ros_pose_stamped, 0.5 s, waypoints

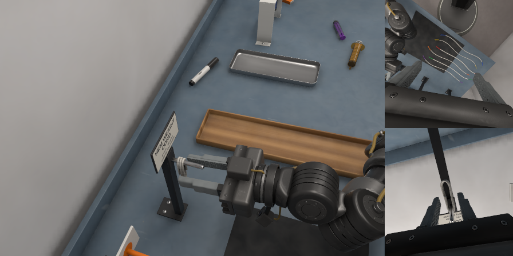R 517 -343 1053, 93 -33 -14, 33 94 0, 37. L 313 -48 1251, 0 0 -100, 0 100 0, 110. Camera 470 -19 1563, 6 -64 -77, -100 0 -9
right_pose: {position: {x: 0.5169, y: -0.3429, z: 1.0529}, orientation: {x: 0.127, y: 0.743, z: -0.110, w: 0.648}}
right_gripper: {position: 0.0370}
left_pose: {position: {x: 0.3133, y: -0.0479, z: 1.2507}, orientation: {x: 0.000, y: -1.000, z: 0.000, w: 0.000}}
left_gripper: {position: 0.1100}

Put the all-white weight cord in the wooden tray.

right_pose: {position: {x: 0.5286, y: -0.3479, z: 1.0530}, orientation: {x: 0.132, y: 0.742, z: -0.114, w: 0.647}}
left_pose: {position: {x: 0.3128, y: -0.0485, z: 1.2507}, orientation: {x: 0.000, y: -1.000, z: 0.000, w: 0.000}}
